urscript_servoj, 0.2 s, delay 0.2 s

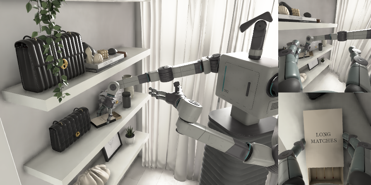R joints 74 32 -80 16 -78 57 -132, 767 -447 1006, 40 14 -91, 34 -94 0, 94, tips 0 -58 146, 12 53 147, -12 53 146. L joints 51 33 -47 91 -47 53 -159, 520 -28 1346, -4 -100 0, -100 4 0, 126, tips 0 75 145, 12 -74 147, -12 -74 147. Torso joints 401. Camera 970 807 1731, -32 -86 -39, -94 35 -1
servoj([1.2955, 0.5505, -1.3983, 0.2877, -1.3666, 0.9953, -2.3092]) # right
rq_move(66) # right
set_thumb([0.000, -0.058, 0.146]) # right
set_index([0.012, 0.053, 0.147]) # right
set_middle([-0.012, 0.053, 0.146]) # right
servoj([0.8915, 0.5726, -0.8181, 1.5963, -0.8145, 0.9306, -2.7721]) # left
rq_move(0) # left
set_thumb([0.000, 0.075, 0.145]) # left
set_index([0.012, -0.074, 0.147]) # left
set_middle([-0.012, -0.074, 0.147]) # left
set_torso([0.401])

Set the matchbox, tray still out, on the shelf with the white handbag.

servoj([1.2953, 0.5525, -1.3977, 0.2906, -1.3664, 0.9958, -2.3082]) # right
rq_move(51) # right
set_thumb([0.000, -0.062, 0.145]) # right
set_index([0.012, 0.057, 0.146]) # right
set_middle([-0.012, 0.057, 0.146]) # right
servoj([0.8913, 0.5730, -0.8180, 1.5978, -0.8147, 0.9300, -2.7715]) # left
